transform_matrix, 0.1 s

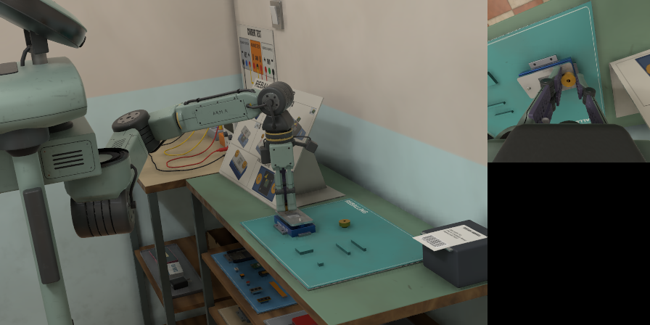R 654 136 58, 0 0 -100, 28 96 0, 24. Camera 111 -1446 638, 26 92 -27, 95 -30 -11
matrix: -0.960 0.280 0.000 0.654 0.280 0.960 0.003 0.136 0.001 0.003 -1.000 0.058; gripper: 0.024

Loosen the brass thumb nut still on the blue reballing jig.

matrix: -0.997 0.074 -0.001 0.654 0.074 0.997 0.003 0.136 0.001 0.003 -1.000 0.058; gripper: 0.020
